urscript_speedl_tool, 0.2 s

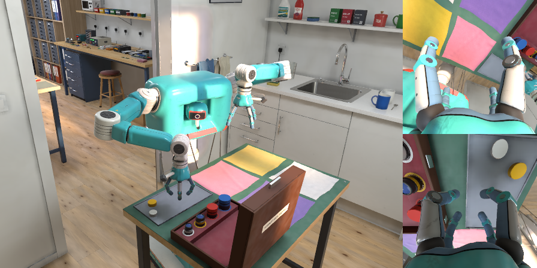R -69 748 1096, -1 100 0, -6 0 100, 52, tips 0 -33 123, 33 0 123, 0 33 123, -32 0 123. L 191 528 1341, 0 100 0, 51 0 -86, 126, tips 0 73 123, 73 0 123, 0 -73 123, -73 0 123. Base. Camera 847, 1 41 91, 100 -2 0

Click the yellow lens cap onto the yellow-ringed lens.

speedl(in_tool([0.138, 0.065, 0.038, 0.00, 0.00, 0.00]), a=5) # right
rq_move(148) # right
set_thumb([0.000, 0.000, 0.000]) # right
set_index([0.000, 0.000, 0.000]) # right
set_middle([0.000, 0.000, 0.000]) # right
set_ring([0.000, 0.000, 0.000]) # right
speedl(in_tool([0.000, 0.000, 0.000, 0.00, 0.00, 0.00]), a=5) # left
rq_move(0) # left
set_thumb([0.000, 0.000, 0.000]) # left
set_index([0.000, 0.000, 0.000]) # left
set_middle([0.000, 0.000, 0.000]) # left
set_ring([0.000, 0.000, 0.000]) # left
set_base([0.000, 0.000, 0.00])
